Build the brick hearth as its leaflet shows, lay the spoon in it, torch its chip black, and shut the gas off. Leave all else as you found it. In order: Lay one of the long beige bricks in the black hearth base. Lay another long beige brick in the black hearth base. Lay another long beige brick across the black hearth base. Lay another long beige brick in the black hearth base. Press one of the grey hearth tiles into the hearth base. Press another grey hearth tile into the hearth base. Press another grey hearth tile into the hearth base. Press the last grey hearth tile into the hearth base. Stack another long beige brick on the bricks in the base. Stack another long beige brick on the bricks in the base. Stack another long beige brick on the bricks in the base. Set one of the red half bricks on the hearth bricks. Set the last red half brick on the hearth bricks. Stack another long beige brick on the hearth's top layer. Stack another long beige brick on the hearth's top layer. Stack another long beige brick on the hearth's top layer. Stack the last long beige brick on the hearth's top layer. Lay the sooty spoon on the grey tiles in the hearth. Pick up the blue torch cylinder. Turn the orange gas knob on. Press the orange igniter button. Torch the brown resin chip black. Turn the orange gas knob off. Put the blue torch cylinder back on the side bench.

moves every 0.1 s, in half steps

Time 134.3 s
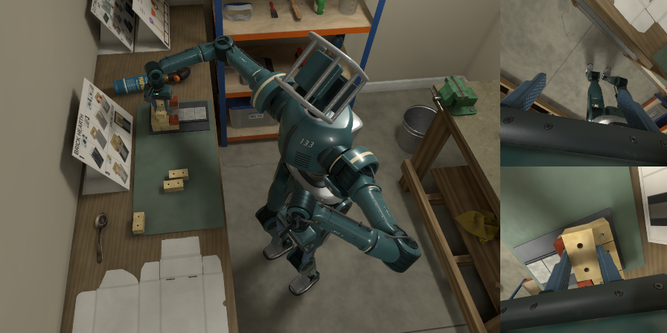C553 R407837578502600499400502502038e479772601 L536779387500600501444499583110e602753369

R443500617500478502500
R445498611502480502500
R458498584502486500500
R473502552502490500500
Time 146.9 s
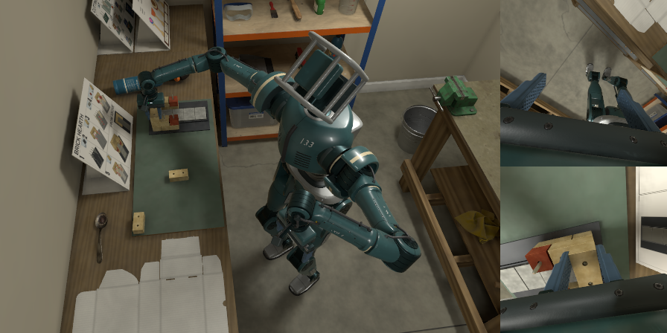C553 R400848572500600500401500488038e471781594 L536779387500600501444499583110e602753369

hold
R500502500500500500512
hold
hold
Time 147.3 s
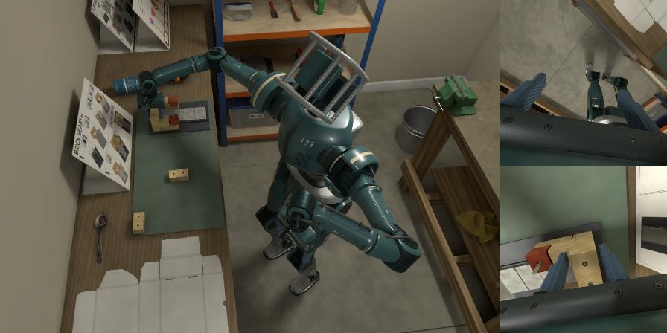C553 R400848572501600499401501488051e471781594 L536779387500600501444499583110e602753369

hold
R500496500
R502482500
R502464496500502500500
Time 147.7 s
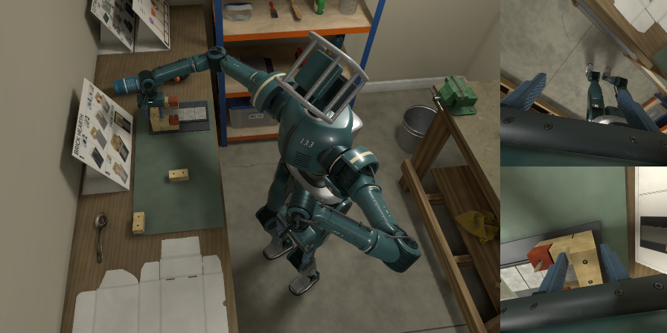C553 R400846572501600500401500488050e472781594 L536779387500600501444499583110e602753369

R507452485500510500500
R513454469500520500500
R525472446500536500500
R535492425498550500500
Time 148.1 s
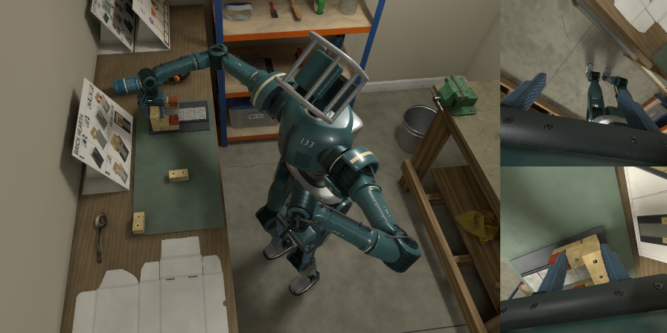C553 R404838564500600500400500507050e473779596 L536779387500600501444499583110e602753369

R542506412498558500500
R543510406498562500500
R545510404498564500500e485508487
R545510404498566498500
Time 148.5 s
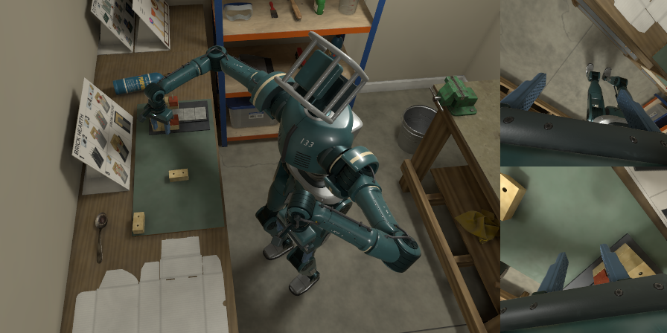C553 R413840544499600500413500550050e471780594 L536779387500600501444499583110e602753369

R543508404498566498500
R545510406500566498500
R545510406500566500500
R543510406498564500500
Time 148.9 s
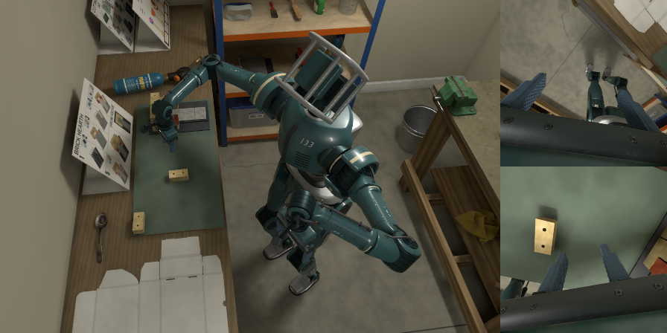C553 R423842524500600500446500584050e466785588 L536779387500600501444499583110e602753369

R543508408498562500500
R540508413498558500500
R530506433498546500500e478518460
R520504458500530500500
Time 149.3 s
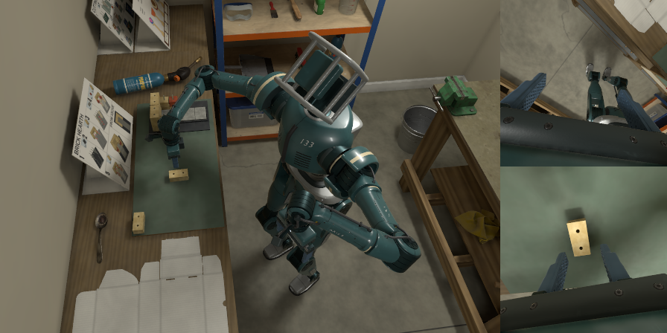C553 R430843508500600500480500598050e461791578 L536779387500600501444499583110e602753369

R510502481500516500500
hold
R500500500
hold
R500502500
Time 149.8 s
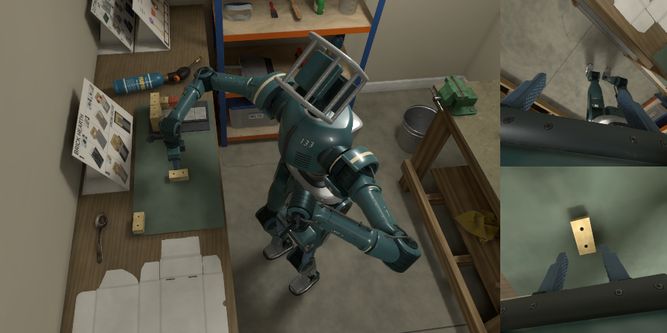C553 R431843506500600500484500599050e460792577 L536779387500600501444499583110e602753369

R500512500
R500528502
R500552502500500498500
R500570502
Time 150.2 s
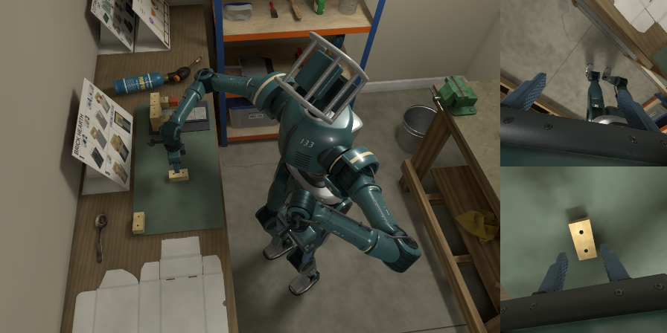C553 R431851507500600500485500599050e460794577 L536779387500600501444499583110e602753369

R500574502
R500564500
R500546500
R500532500
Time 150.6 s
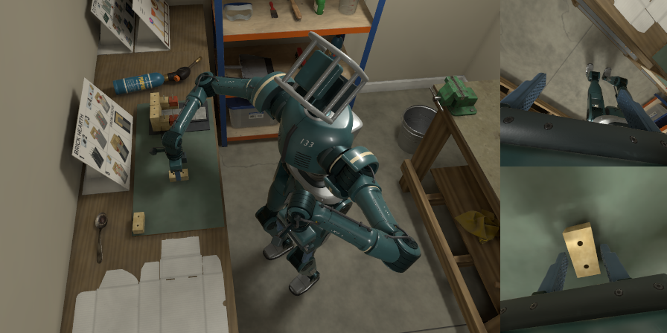C553 R431863507501600500485500599050e461798576 L536779387500600501444499583110e602753369

R500516500
hold
hold
R500498500500500500478
hold
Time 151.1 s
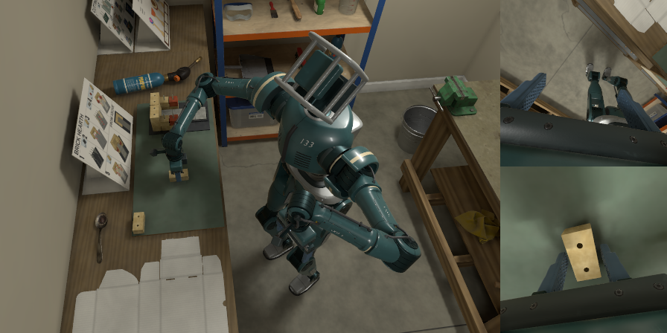C553 R431865507501600500485500599048e461799575 L536779387500600501444499583110e602753369

R500500500
hold
hold
hold
R500484500
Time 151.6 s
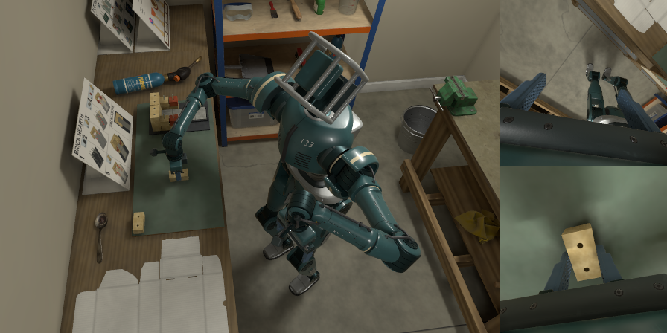C553 R431865507501600500485500599038e461799575 L536779387500600501444499583110e602753369

R500462502
R500430504
R499408512
R493402531
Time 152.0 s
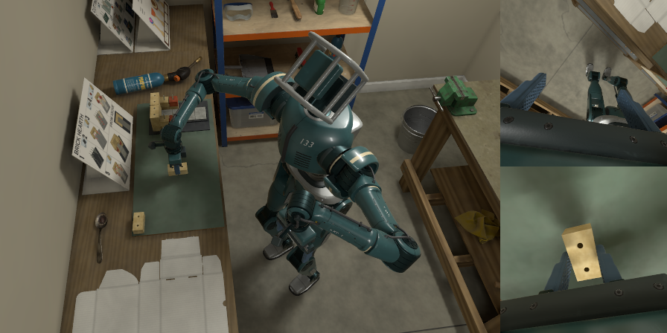C553 R431852508500600500485500599038e461794577 L536779387500600501444499583110e602753369

R489412555
R487436579500502500500
R483460597
R477482612
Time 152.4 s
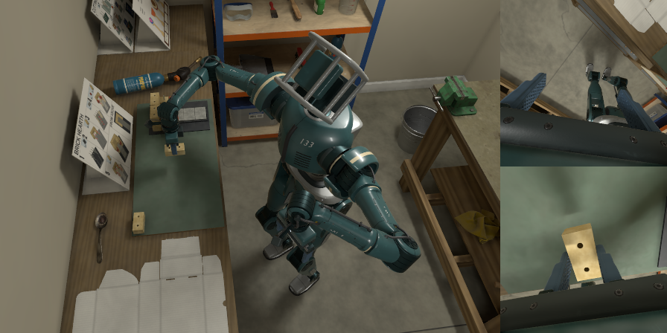C553 R428838523500600500485500599038e467785589 L536779387500600501444499583110e602753369

R475494618
R475498622
R476498622502502500500
R476498622
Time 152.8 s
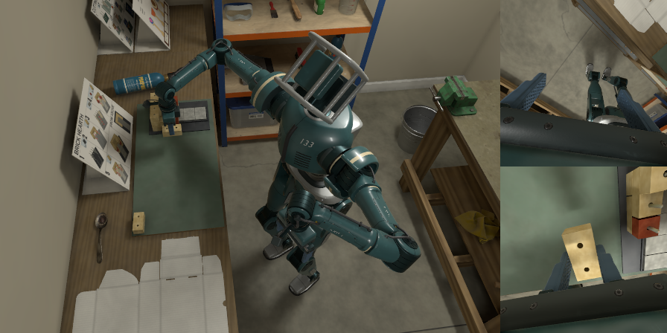C553 R423837549500600500486500599038e478773600 L536779387500600501444499583110e602753369

R475500620
R475500622500502500500
R475498622
R476498622
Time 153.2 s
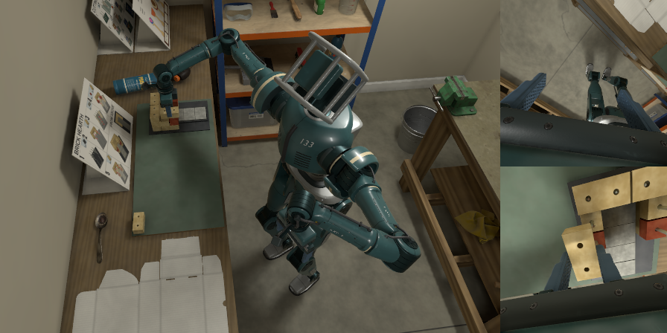C553 R417837575501600499487501599038e485765605 L536779387500600501444499583110e602753369

R477498620502502500500e511498507
R477500618
R478500608
R484500581
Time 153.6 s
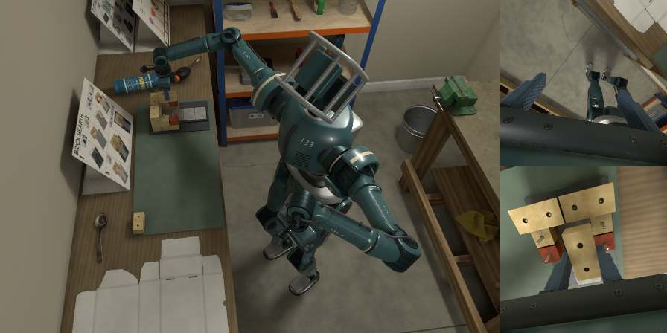C553 R412837599501600500488500599038e486766605 L536779387500600501444499583110e602753369

R489498551
R494500522
R497500506
hold
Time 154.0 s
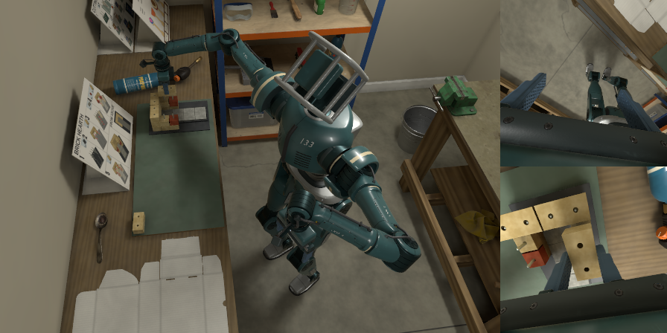C553 R411837606501600500488500599038e485767605 L536779387500600501444499583110e602753369

hold
R502504502
R502512504498500500500
R502520504
R500528502
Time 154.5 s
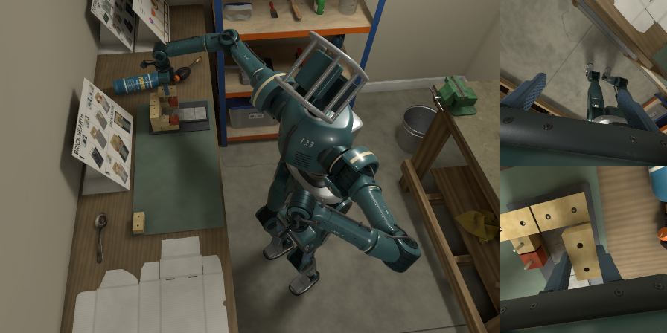C553 R411840607501600499488501599038e484767604 L536779387500600501444499583110e602753369

R500534500
R500536500
R500528500
R500518500
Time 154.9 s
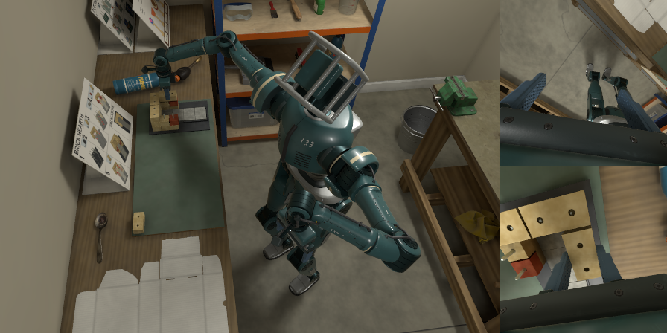C553 R411847607501600499488501599038e483769604 L536779387500600501444499583110e602753369

hold
hold
hold
R500500502500500500512
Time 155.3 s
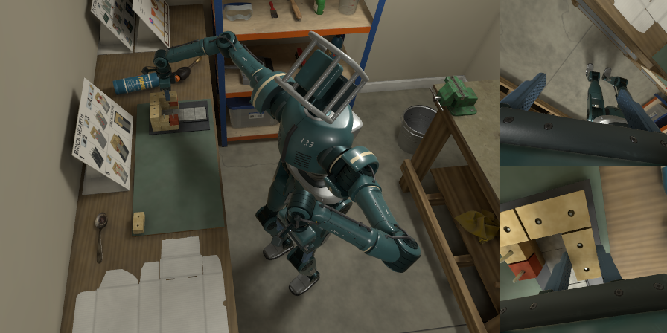C553 R411848607501600500488500599040e483769603 L536779387500600501444499583110e602753369

hold
R500502500
hold
R502490498
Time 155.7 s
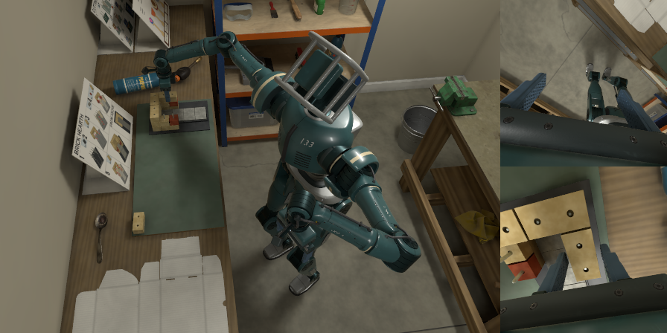C553 R411848607501600500488500599050e482769603 L536779387500600501444499583110e602753369

R502472498
R503458494500494500500
R505452484500484500500
R513460471500470500500
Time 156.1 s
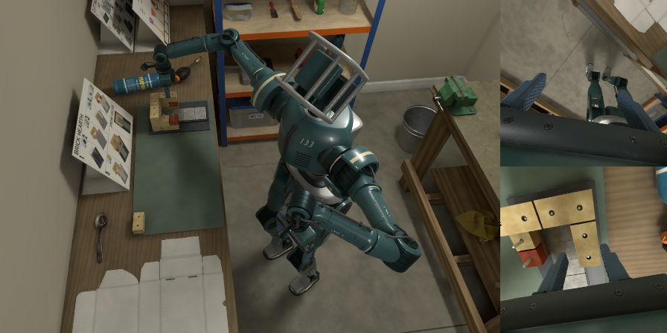C553 R412839605501600500480500598050e485767605 L536779387500600501444499583110e602753369

R518476456500454500500
R521492444500440500500
R524498438500434500500
R526500436500432500500
